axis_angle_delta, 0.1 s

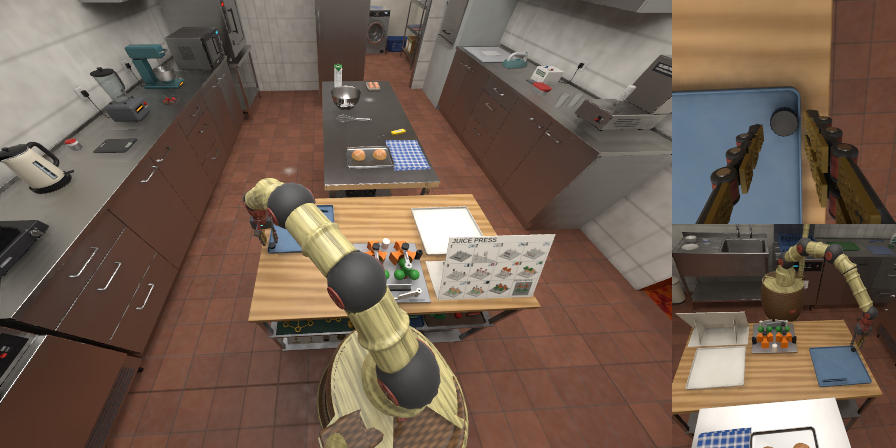R 749 193 888, 1 0 -100, 37 93 0, 41. Base. Camera 51 163 1791, 57 -26 -78, -42 -91 0

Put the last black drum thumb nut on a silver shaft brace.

position: 0.1 0.0 -0.9
base: 0.0 0.0 0.0
